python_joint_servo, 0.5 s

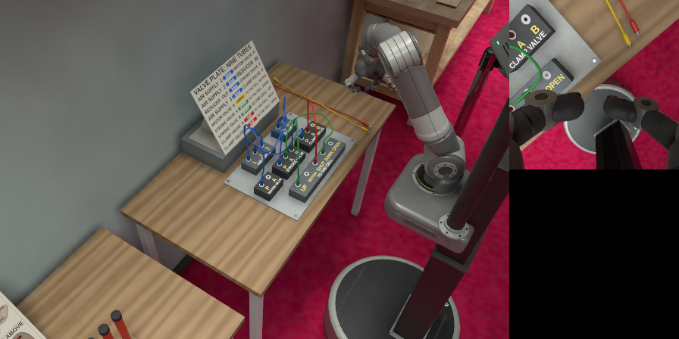R joints -23 31 -71 114 23 60 49, 477 -293 1131, 12 -11 -99, -67 -74 0, 17, tips 0 -21 158, 30 122 159, 0 19 160, -30 125 156. Torso joints 861. Base. Camera -68 1208 2344, 39 -55 -74, -81 -59 0
arm.servo_j([-0.408, 0.544, -1.247, 1.989, 0.395, 1.052, 0.863])
arm.gripper.move(0.017)
arm.move_thumb(0.000, -0.021, 0.158)
arm.move_index(0.030, 0.122, 0.159)
arm.move_middle(0.000, 0.019, 0.160)
arm.move_ring(-0.030, 0.125, 0.156)
torso.move(0.861)
base.move(0.000, 0.000, 0.000)

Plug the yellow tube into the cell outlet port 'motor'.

arm.servo_j([-0.244, 0.603, -1.114, 1.930, 0.423, 1.076, 0.737])
arm.move_index(0.030, 0.126, 0.156)
base.move(0.000, 0.000, -0.001)
